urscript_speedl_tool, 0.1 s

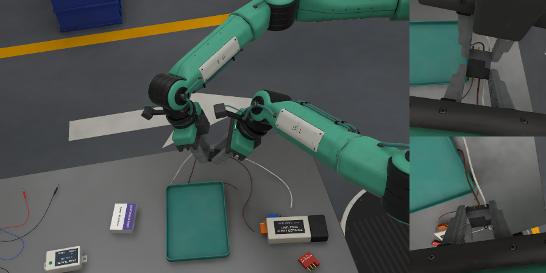R -68 919 742, 28 96 -5, 15 0 99, 32. L -30 918 736, -58 81 9, 16 0 99, 32. Camera 1843, -5 76 65, 100 7 0

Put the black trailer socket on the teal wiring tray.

speedl(in_tool([0.023, 0.001, -0.008, -0.02, 0.08, 0.04]), a=5) # right
rq_move(204) # right
speedl(in_tool([0.003, 0.001, 0.004, 0.00, -0.03, 0.00]), a=5) # left
rq_move(204) # left
